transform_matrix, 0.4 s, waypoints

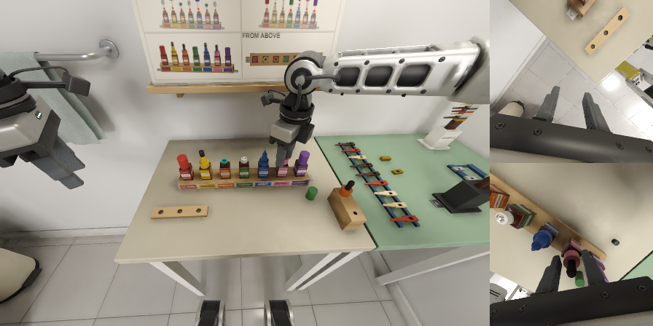R 442 -107 92, 0 1 -100, 78 -62 0, 35. L 320 310 172, 0 0 -100, -84 -54 0, 39. Base. Head 0 45. Camera 121 0 393, 71 0 -71, 0 -100 0
right matrix: 0.623 0.782 0.002 0.442 0.782 -0.623 0.005 -0.107 0.005 -0.002 -1.000 0.092; gripper: 0.035
left matrix: 0.537 -0.843 -0.002 0.320 -0.843 -0.537 -0.001 0.310 0.000 0.002 -1.000 0.172; gripper: 0.039
base: 0.000 0.000 0.000
head: -0.003 0.785

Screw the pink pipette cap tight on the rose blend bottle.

right matrix: 0.553 0.833 0.000 0.442 0.833 -0.553 0.005 -0.107 0.005 -0.003 -1.000 0.092; gripper: 0.013
left gripper: 0.040
